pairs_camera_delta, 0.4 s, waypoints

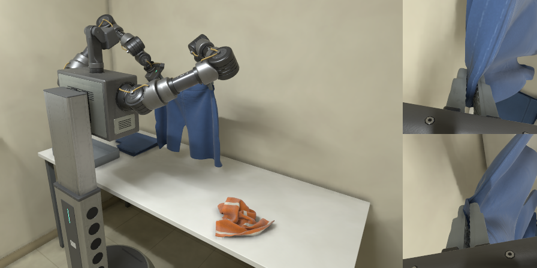R 53 -250 1536, 19 53 83, -47 79 -39, 3. L -226 -300 1719, 45 55 70, -48 81 -33, 11. Base. Camera 850, 4 -93 -36

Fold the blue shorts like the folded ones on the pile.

R: position x=+5 y=-11 z=-2 rotation rx=+0.7 ry=+2.1 rz=-2.0 grip=-3 | L: position x=+0 y=+8 z=+7 rotation rx=-0.6 ry=-2.6 rz=-0.5 grip=-5 | base forward=+0 left=+0 turn_left=+0.0
